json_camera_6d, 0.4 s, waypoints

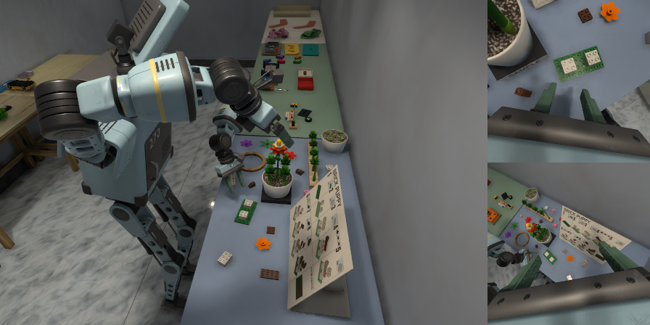R 72 -77 764, 49 41 77, 59 49 -64, 110. L -28 105 1295, 32 90 30, -77 43 -47, 47. Base. Camera 1753, -3 -78 -63
{"right": {"position": [0.072, -0.077, 0.764], "rotation": [0.639, -0.770, -0.001, 0.593, 0.493, -0.637], "gripper": 0.110}, "left": {"position": [-0.028, 0.105, 1.295], "rotation": [0.554, 0.081, -0.828, -0.768, 0.433, -0.472], "gripper": 0.047}, "base": [0.000, 0.000, 0.000]}

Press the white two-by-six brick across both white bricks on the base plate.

{"right": {"position": [0.072, -0.077, 0.763], "rotation": [0.639, -0.769, -0.001, 0.593, 0.493, -0.637], "gripper": 0.110}, "left": {"position": [-0.049, 0.056, 1.370], "rotation": [0.221, 0.376, -0.900, -0.969, 0.187, -0.160], "gripper": 0.047}, "base": [0.000, 0.000, 0.000]}
